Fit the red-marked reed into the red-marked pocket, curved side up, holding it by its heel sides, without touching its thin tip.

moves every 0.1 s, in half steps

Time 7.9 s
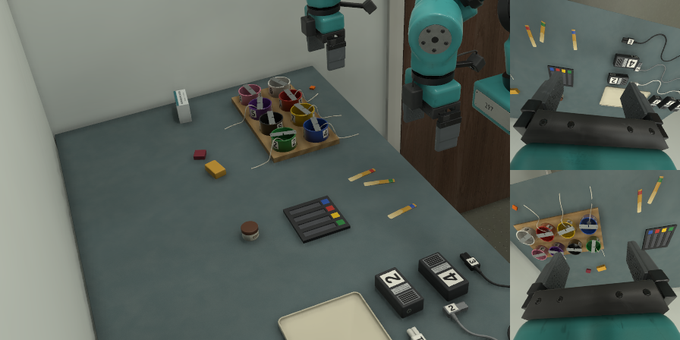C536 R527670578499600500534500406094 L565668495500600500533500406094

R500500500500500500460
R504506494500500500460
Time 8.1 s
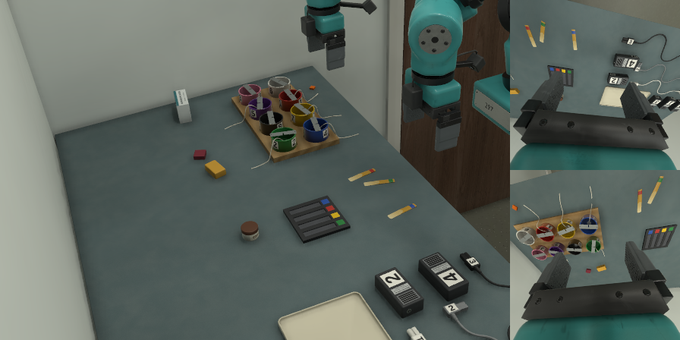C536 R527670578499600500534500406085 L565668495500600500533500406094

R510514488501498497460
R519528476502496495460
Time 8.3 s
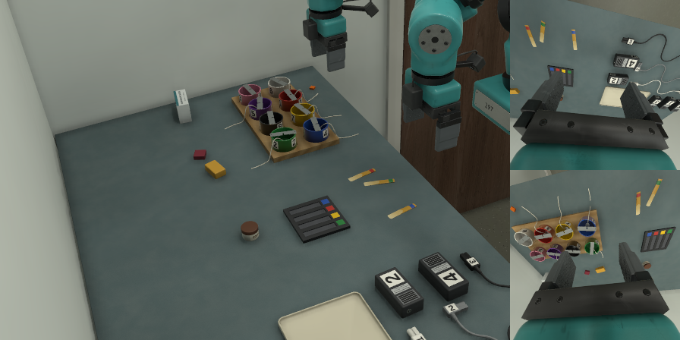C536 R528671577500600500534500406072 L565668495500600500533500406094

R526544465503496490460
R532556454505496490467
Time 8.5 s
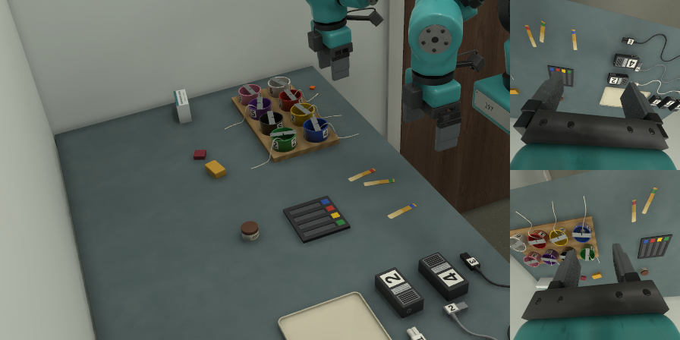C536 R530676573503600501536500407054 L565668495500600500533500406094

R537562450505496490500
R539566450504494488500
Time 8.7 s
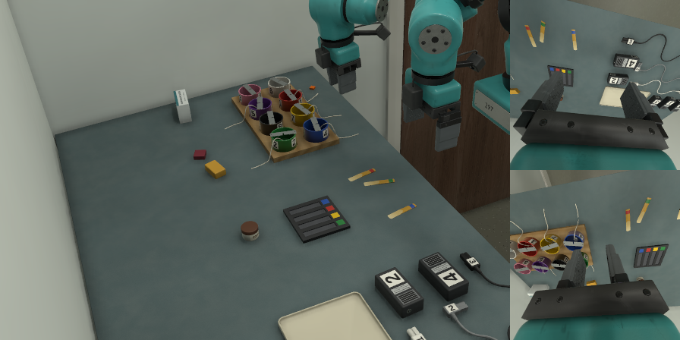C536 R536685567508600504538500407031 L565668495500600500533500406094

R536568453504494488500
R534570454504494488500
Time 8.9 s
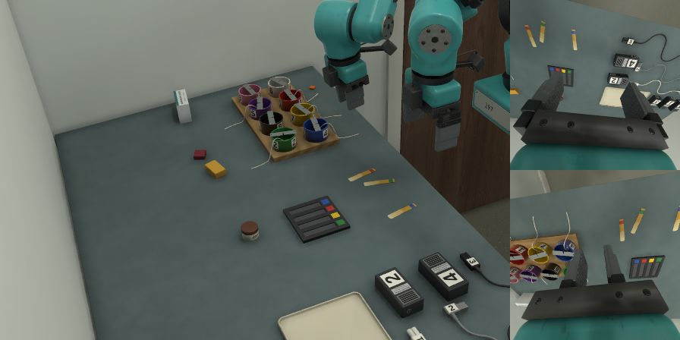C536 R539690563512599505539500408030 L565668495500600500533500406094

R534572454504494488500
R532574459504494488500
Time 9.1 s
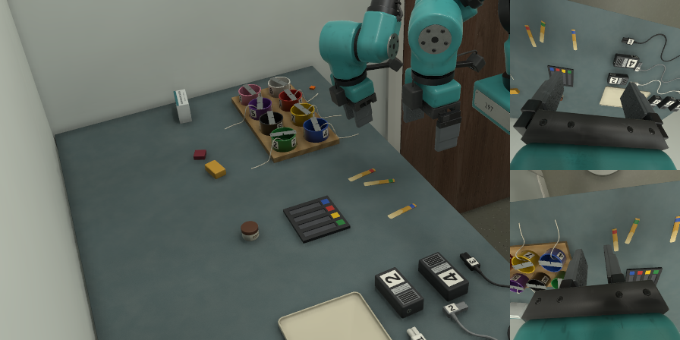C536 R542698558516598507541500409030 L565668495500600500533500406094

R529572462505494490500
R523566468504496492500
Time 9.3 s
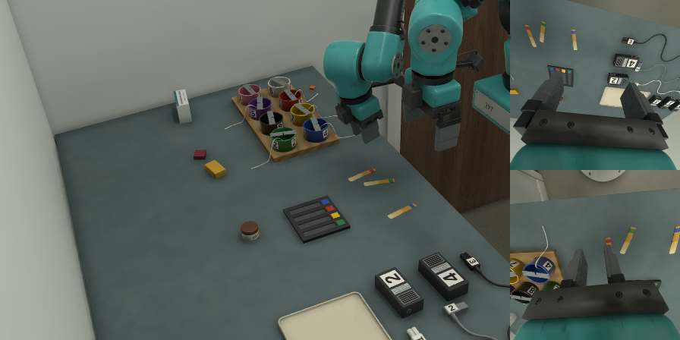C536 R546706554520597510543500410030 L565668495500600500533500406094

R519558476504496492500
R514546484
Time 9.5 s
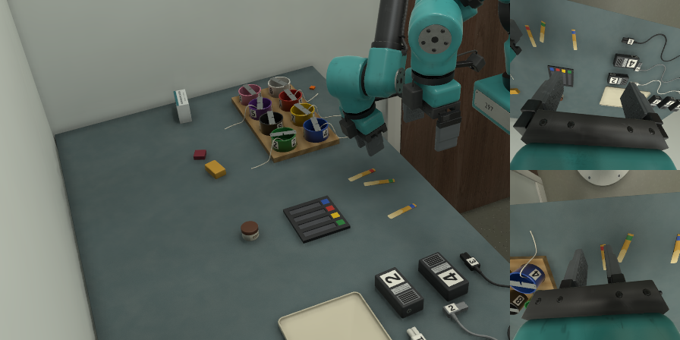C536 R548714550523597512545500411030 L565668495500600500533500406094

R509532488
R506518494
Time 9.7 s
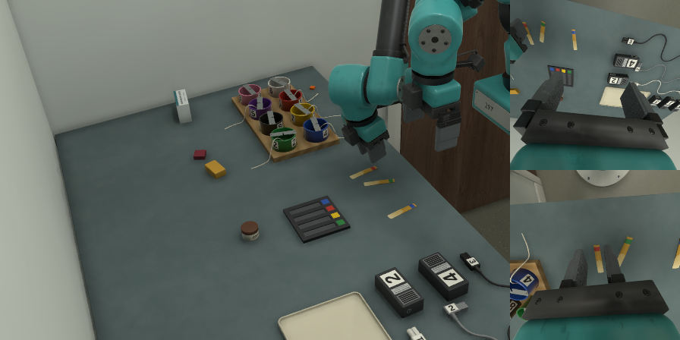C536 R549717549523597512545500411030 L565668495500600500533500406094

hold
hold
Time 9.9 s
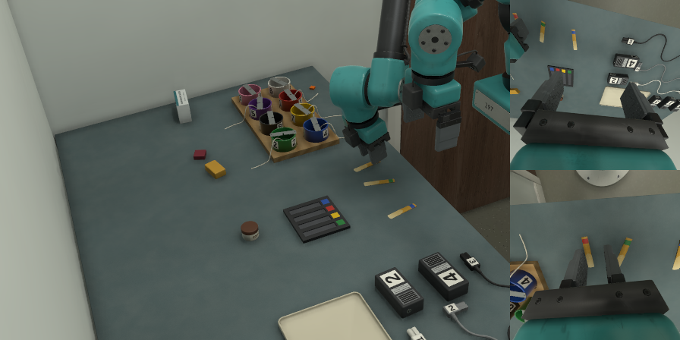C536 R549718549523597512545500411030 L565668495500600500533500406094

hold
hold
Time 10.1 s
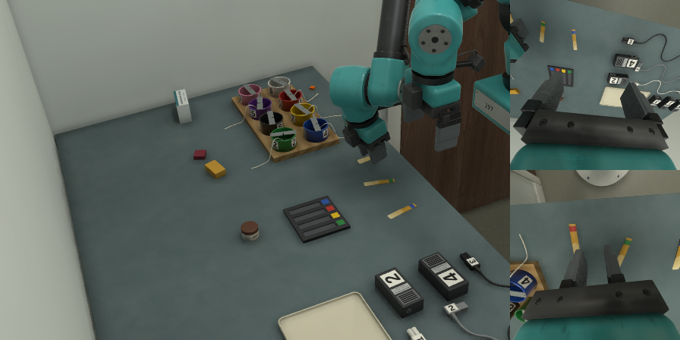C536 R549717549523597512545500411030 L565668495500600500533500406094

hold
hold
